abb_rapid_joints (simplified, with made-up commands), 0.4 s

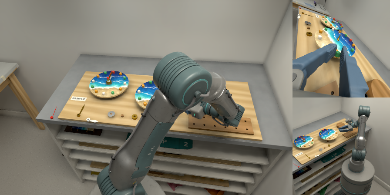R joints 48 26 118 68 84 26, 472 -147 117, 52 80 -30, 85 -50 15, 14. Torso joints 49. Base. Camera -201 -171 789, 68 19 -71, 21 -98 -5
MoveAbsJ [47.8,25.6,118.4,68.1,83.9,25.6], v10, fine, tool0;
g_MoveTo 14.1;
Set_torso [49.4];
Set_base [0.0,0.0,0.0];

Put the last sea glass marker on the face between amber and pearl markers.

MoveAbsJ [45.2,31.1,129.1,79.0,91.6,19.1], v200, fine, tool0;
g_MoveTo 10.3;
